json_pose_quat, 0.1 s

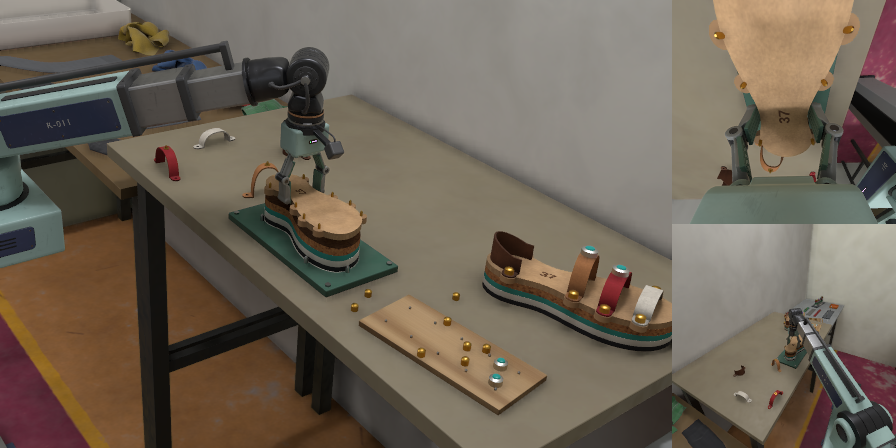R 499 -397 93, 0 0 -100, -100 1 0, 63. Base. Camera -339 -1517 795, 56 68 -48, 79 -61 7
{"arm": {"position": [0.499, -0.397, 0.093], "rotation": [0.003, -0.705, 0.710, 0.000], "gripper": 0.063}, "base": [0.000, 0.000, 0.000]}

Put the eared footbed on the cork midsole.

{"arm": {"position": [0.499, -0.397, 0.092], "rotation": [0.000, -0.705, 0.709, -0.001], "gripper": 0.053}}
